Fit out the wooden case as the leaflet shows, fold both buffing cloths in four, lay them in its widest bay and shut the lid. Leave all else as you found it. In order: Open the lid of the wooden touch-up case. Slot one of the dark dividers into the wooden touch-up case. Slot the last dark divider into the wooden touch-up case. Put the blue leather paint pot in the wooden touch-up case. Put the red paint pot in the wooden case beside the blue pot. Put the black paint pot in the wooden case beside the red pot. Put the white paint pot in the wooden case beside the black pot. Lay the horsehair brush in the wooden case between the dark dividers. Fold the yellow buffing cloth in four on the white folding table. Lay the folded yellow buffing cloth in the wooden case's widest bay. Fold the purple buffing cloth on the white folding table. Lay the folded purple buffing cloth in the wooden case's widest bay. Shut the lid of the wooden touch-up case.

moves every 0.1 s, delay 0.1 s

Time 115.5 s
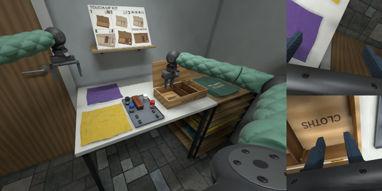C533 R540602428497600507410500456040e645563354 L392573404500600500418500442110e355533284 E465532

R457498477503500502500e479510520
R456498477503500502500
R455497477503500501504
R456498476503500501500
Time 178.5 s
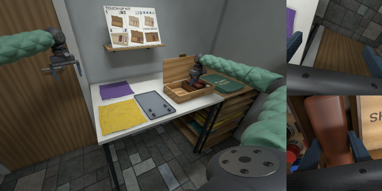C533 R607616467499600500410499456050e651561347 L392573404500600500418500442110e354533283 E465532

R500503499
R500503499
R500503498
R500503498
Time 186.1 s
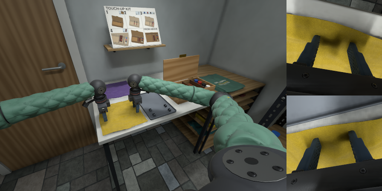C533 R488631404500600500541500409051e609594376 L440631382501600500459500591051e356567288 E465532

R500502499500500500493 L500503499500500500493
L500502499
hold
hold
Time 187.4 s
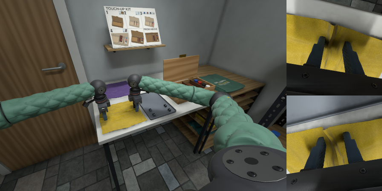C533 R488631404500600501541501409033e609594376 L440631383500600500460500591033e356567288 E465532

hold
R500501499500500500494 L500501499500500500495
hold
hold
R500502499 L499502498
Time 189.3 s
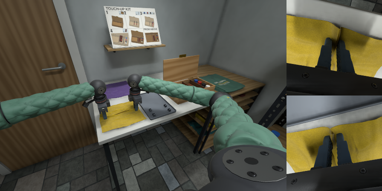C532 R488631404500600500541500409007e609595376 L440631383501600500460500592006e356567288 E465532

L499502499500500500500
hold
L499501498500500500495
R500502498
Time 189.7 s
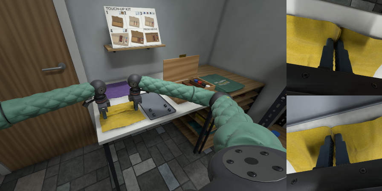C532 R488631404500600500541500409007e609595376 L440631383501600500460500592003e356567288 E465532

L499502499
R500501499
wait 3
L499501498
R500502498
hold
R500501499 L500502499
hold
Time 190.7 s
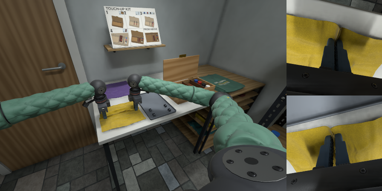C532 R488631404500600500541500409007e609595376 L440631383500600500460500592003e356567288 E465532

R500501498500500500495
L499501498
R500502499
L499502499
R501501499
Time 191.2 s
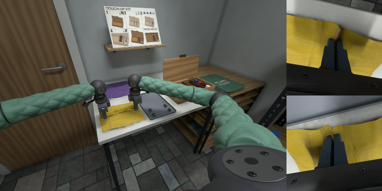C532 R488631404500600500541500409003e609595376 L440631383500600500460500592003e356567288 E465532

hold
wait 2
R500496500 L499496499
R500490501 L498490500
R499482502 L498482502
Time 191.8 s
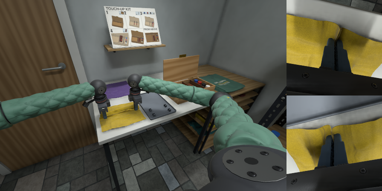C533 R488630404500600500541500409003e609594376 L440631383500600500460500592003e356566288 E465532

R498477502 L497477502
R497475504 L497475503500499501500
R497476506 L496476506
R497478508 L495478508
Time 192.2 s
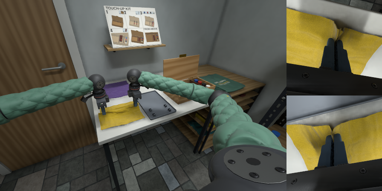C533 R487623405500600500541500409003e607592377 L439623384500600500460500591003e356563288 E465532

R496479510 L494479509e507490507
R495480511 L494480510
R494479511e486488509 L494479511
R495480511e489482509 L494481511
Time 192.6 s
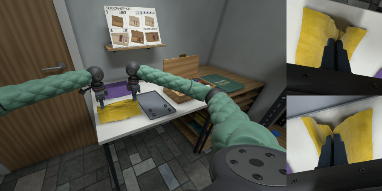C533 R485614410500600500541500409003e603590379 L437614389500600500459500591003e358557289 E465532

R495480512e489486508 L494480512
R495481512e488486508 L494480511
R495480512e488484508 L493480511
R496482511e488487507 L494483510
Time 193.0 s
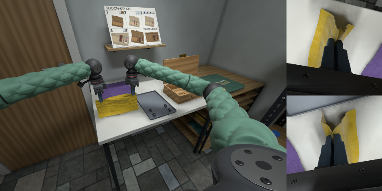C533 R482605416500600500541500409003e600581383 L434605395500600500459500591003e361552292 E465532

R496485509 L495485509
R497488506 L496488506
R498491503e492495504 L497491503
R499494501e494495503 L498495500
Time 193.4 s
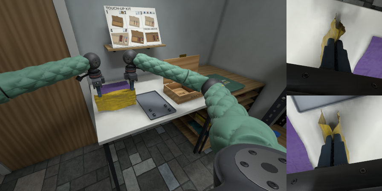C533 R481600420500600500541500409003e597578384 L433600399500600500459500591003e362550293 E465532

hold
hold
hold
hold
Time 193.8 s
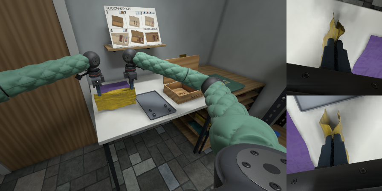C533 R481599420500600500541500409003e597576385 L432599399500600500459500591003e362550293 E465532

hold
hold
hold
hold
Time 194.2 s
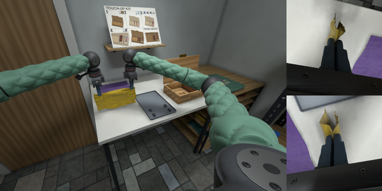C533 R481599420500600500541500409003e597576385 L432599399500600500459500591003e362550293 E465532

hold
hold
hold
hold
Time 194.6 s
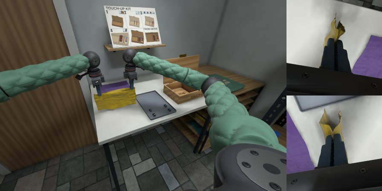C533 R481599420500600500541500409003e597576385 L432599399500600500459500591003e362550293 E465532

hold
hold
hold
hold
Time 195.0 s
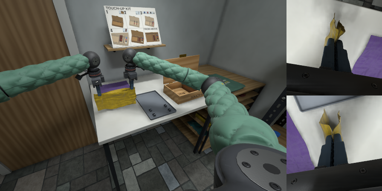C533 R481599420500600500541500409003e597576385 L432599399500600500459500591003e362550293 E465532

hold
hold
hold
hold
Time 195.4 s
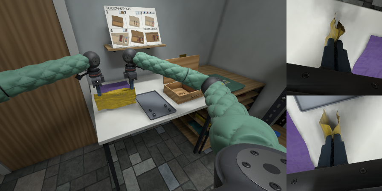C533 R481599420500600500541500409003e597576385 L432599399500600500459500591003e362550293 E465532

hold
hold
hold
R502502495501500500500 L501502495501500500500
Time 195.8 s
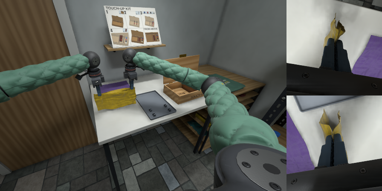C533 R481599420500600500541500409003e597576385 L432599399500600500459500591003e362550293 E465532

R503505491502500500500 L503505491502500501500
R505508486503500501500 L505508486503500502500
R507510484504500501500 L506510484503500502500
R508512483504500502500 L507512482504500502500
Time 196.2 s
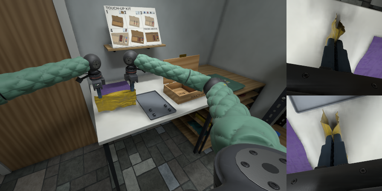C533 R482602417499600503541503409003e600577383 L434602395498600504459496591003e361551291 E465532

R506513482504500502500 L507512483504500502500
R506513482505500502500 L507513483504500502500
R507513483505500502500 L507513483505500502500e496508497
R507512484505500502500 L506512483505500502500e495506495
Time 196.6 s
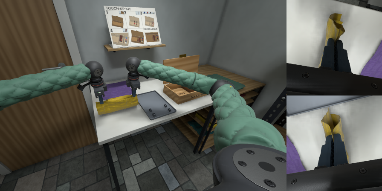C533 R485608410496599510540511409003e607579380 L437608389495599510459489591003e357553288 E465532

R507512483505500502500e513504493 L506512483505500502500e496506497
R506513483506500502500 L507514483505500502500
R507510484506500502500 L507510484506500502500
R507513483505500502500 L506514483505500503500
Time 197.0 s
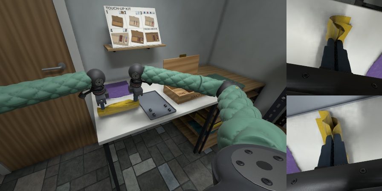C533 R488615403492598519540520411003e616579376 L440615382492598519460479589003e353555285 E465532

R506511484505500503500 L506512484505500503500
R506511485505500502500 L506511484505500502500
R507512485506500502500 L506511484505500502500
R506511484506500502500 L506512484506500502500
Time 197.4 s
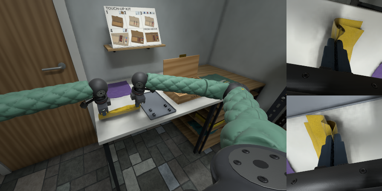C533 R491620397489596527539529412003e622579372 L443620375488596526461471587003e351557283 E465532

R507511483506500503500 L506511484506500503500
R507510483505500502500 L506510483505500503500
R507510483505500502500 L507510483505500502500
R506508485505500502500 L506509484504500502500e500504500
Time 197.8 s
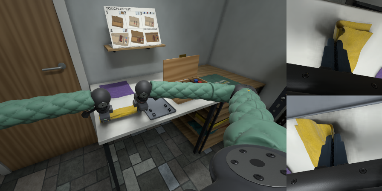C533 R494626390485593534538537415003e627579368 L446626369485593534462463585003e349560282 E465532

R506507486504500502500 L505507486504500502500
R504504489503500501500 L504504490503500502500
R503502492502500501500 L503503492502500501500
hold
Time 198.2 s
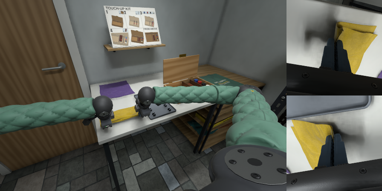C532 R496628386483591538537542417003e631579366 L448628365483591538463458583003e349560282 E465532

L500499498501500500500
R500499499
hold
hold
hold
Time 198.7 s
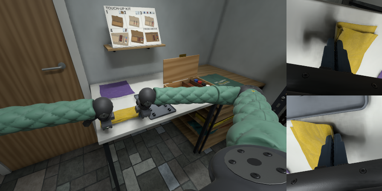C532 R496628386483591538537542417003e631579366 L448628365483591539463458583003e349560281 E465532

R500498499501500500525 L500499499500500500525
hold
hold
hold
hold
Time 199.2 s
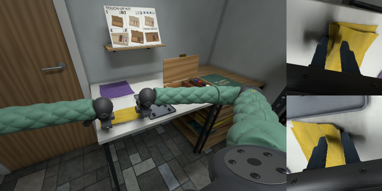C532 R496628386483590539537543417028e631579366 L448628365483591539463458583028e349560281 E465532

hold
R501494496 L500496497
R503485491 L501491495
R502478489498502499503 L502486492
R498476491495506499500e488496509 L502481490
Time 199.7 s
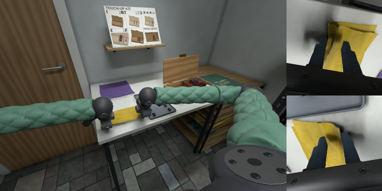C533 R497626384483590539537543417028e632578365 L448627364483591539463458583028e349559281 E465532

R493479495493509499505 L500482491499500500500
R491483499491511498500 L497484494496500498500
R489487501490512498503 L494487497494500497504
R488486502489513498500 L492487499493500497500
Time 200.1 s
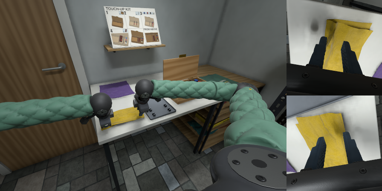C532 R494617383490595530525531408036e623578372 L448620361484592535462461584028e347556279 E465532

R488486501489513498503 L492487499493500497506
R489486501490512498500 L492487499493500497500
R488485501490513499503 L490487499492500497500
R487486501489513499500 L490488499492500497500
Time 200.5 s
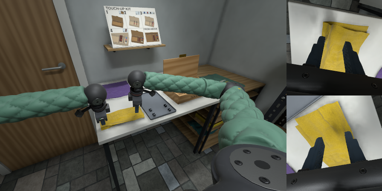C533 R489612383497599515507516401042e613580377 L444615361488596525461472588034e346554277 E465532

R487487501490513498503 L491488500493500496505
R488489500492513498500 L491488500493500496500
R489491499495514499500 L490488499493500497500
R490492499497516500500 L490487499493500497500
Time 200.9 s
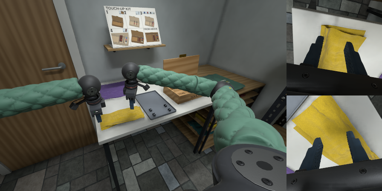C533 R485608384500600503490503401045e607581380 L441611361493599515460483590039e345553276 E465532

R491494500499517501500 L491488499493500497504e500498500
R491495500501516500500 L490489499493500497500
R491495499501516500503 L489489499494500497500
R490495499500516500500e490500505 L486489500495500498500
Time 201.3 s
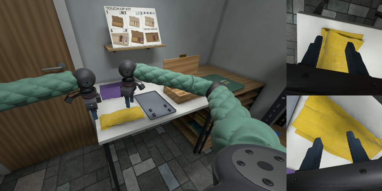C533 R481606384500600501466501406045e602582382 L437606361498600505460495591043e344552274 E465532

R491495500500517500500e491496505 L482489499497500499503
R491496499500517500500e489498505 L479490499
R491496498500516500500e489498505 L478493498
R490495499500516500500e491492505 L478492498
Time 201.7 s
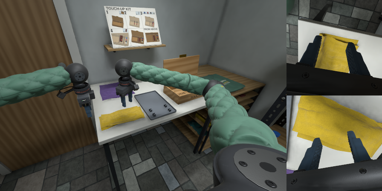C533 R477604385501600500444501417048e598580384 L430603361500600500460500591046e341551271 E465532

R491496499501516500500e491490505 L478493498
R491495499501517500500e490495505 L478492498
R491496499500517500503 L479493498500500500504
R490496500500516501500 L478492499
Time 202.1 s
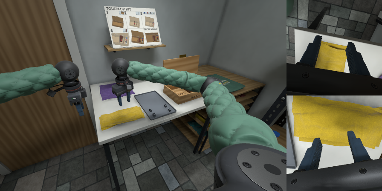C533 R472603385501600501423501436048e594576387 L419599361500600500460500591046e337549264 E465532

R491496499500515501500 L479493499
R492496499500514500500 L482494498
R494496499500511500500 L486494498
R495497499500508500500 L489495499
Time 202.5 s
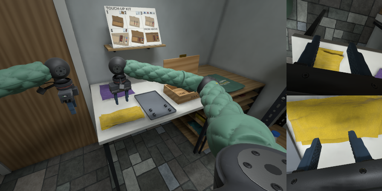C533 R469602385500600500411501454051e590577388 L411597361500600500459500591050e334549260 E465532

R497497499500505500500 L494497499
hold
hold
hold
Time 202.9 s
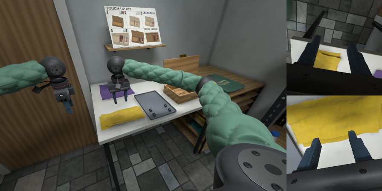C533 R468602385500600500409500460051e590577388 L409597361500600500460500591050e334549259 E465532

hold
R500499498
R499499498
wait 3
R500508498501500500503
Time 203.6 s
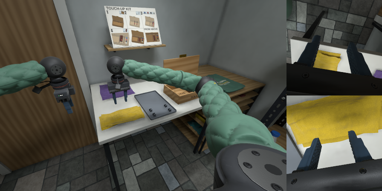C533 R468602385500600500409500459051e589577388 L409597361500600500459500591050e334549259 E465532

R500520499501500500506
R499532499500500500500
R499537500500500500506
R499537500e502514497
